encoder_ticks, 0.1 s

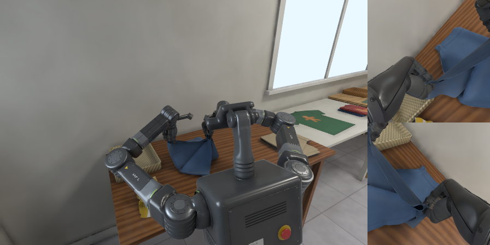R joints 119 39 -85 99 79 -77 46, 589 -117 151, -3 -1 -100, 96 29 -3, 0, tips 15 29 123, 21 44 123, 4 45 124, -12 47 122, -28 88 110. L joints 111 31 -70 96 70 -92 52, 589 95 173, -4 0 -100, -99 17 4, 0, tips 17 -33 123, 21 -44 124, 5 -43 123, -13 -47 122, -28 -49 109. Torso joints 130. Base. Camera -303 322 701, 86 -28 -41, -33 -94 -5
3403,2486,1082,3171,2943,1173,2569,0,15,29,123,21,44,123,4,45,124,-12,47,122,-28,88,110,3315,2402,1251,3139,2844,1003,2635,0,17,-33,123,21,-44,124,5,-43,123,-13,-47,122,-28,-49,109,130,0,0,2048

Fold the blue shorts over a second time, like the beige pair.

3400,2485,1081,3165,2940,1175,2563,0,20,66,106,18,25,112,5,35,119,-13,48,122,-28,88,110,3313,2401,1250,3132,2841,1006,2630,0,20,-69,104,17,-25,111,5,-35,118,-13,-47,122,-28,-50,109,130,0,0,2048
